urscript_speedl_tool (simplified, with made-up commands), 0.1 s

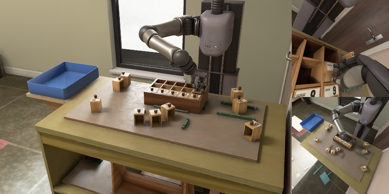R 225 612 1256, 2 100 -2, 90 -1 44, 6, tips 14 29 105, 21 48 105, 7 47 105, -8 36 47. Base. Camera 721, -1 46 89, 100 3 0

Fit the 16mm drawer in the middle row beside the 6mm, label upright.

speedl(in_tool([0.000, 0.000, 0.000, 0.00, 0.00, 0.00]), a=5)
rq_move(255)
set_thumb([0.000, 0.000, 0.000])
set_index([0.000, 0.000, 0.000])
set_middle([0.000, 0.000, 0.000])
set_ring([0.000, 0.000, 0.000])
set_base([0.000, 0.000, 0.00])
